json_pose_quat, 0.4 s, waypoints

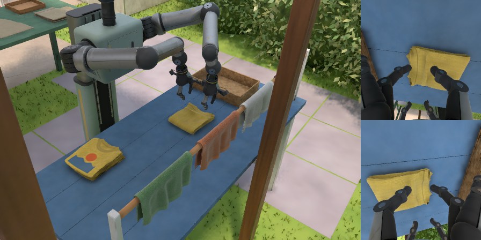R 366 224 892, 9 19 -98, -1 98 19, 40, tips 0 -30 145, 23 102 129, 0 28 147, -23 102 129. L 513 226 892, -6 9 -99, 0 -100 -9, 40, tips 0 30 145, 23 -103 129, 0 -28 147, -23 -103 129. Base. Camera 1269 -1041 1908, -47 64 -61, 79 61 3
{"right": {"position": [0.366, 0.224, 0.892], "rotation": [0.045, -0.001, 0.994, 0.097], "gripper": 0.040, "thumb": [0.000, -0.030, 0.145], "index": [0.023, 0.102, 0.129], "middle": [0.000, 0.028, 0.147], "ring": [-0.023, 0.102, 0.129]}, "left": {"position": [0.513, 0.226, 0.892], "rotation": [0.045, -0.998, -0.004, 0.031], "gripper": 0.040, "thumb": [0.000, 0.030, 0.145], "index": [0.023, -0.103, 0.129], "middle": [0.000, -0.028, 0.147], "ring": [-0.023, -0.103, 0.129]}, "base": [0.000, 0.000, 0.000]}

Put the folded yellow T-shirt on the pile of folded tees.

{"right": {"position": [0.364, 0.100, 0.900], "rotation": [0.046, -0.003, 0.998, 0.044], "thumb": [0.000, -0.029, 0.145], "middle": [0.000, 0.027, 0.147]}, "left": {"position": [0.509, 0.103, 0.899], "rotation": [0.046, -0.999, -0.004, 0.029], "index": [0.023, -0.104, 0.129], "ring": [-0.023, -0.102, 0.129]}}
